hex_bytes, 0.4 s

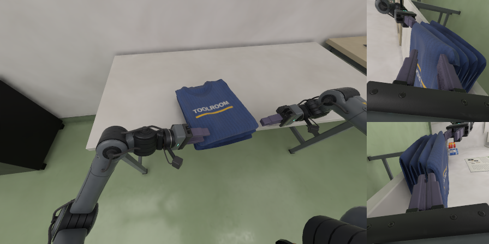R 353 446 288, -96 21 -18, -21 -98 -4, 4. L 72 408 204, 90 34 27, -33 94 -10, 36. Base. Head -23 57. Camera 1317, 0 84 54, 100 0 0

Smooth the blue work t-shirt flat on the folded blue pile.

800800800800800800EC97FF85E8258008008009DB800800800800800
